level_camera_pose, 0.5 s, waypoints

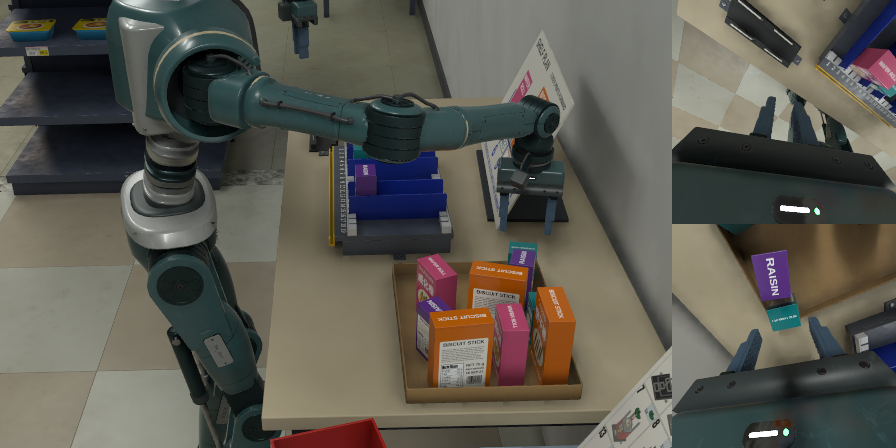R 315 819 1359, 0 100 0, -98 0 20, 66. L -96 695 1937, 0 100 0, 37 0 -93, 24. Base. Camera 1797, -1 51 86, 100 3 0
R579705590500600500402500520066 L476674734500600500537500407024 B500500500

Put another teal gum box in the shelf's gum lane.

R579718590500600500402500520066
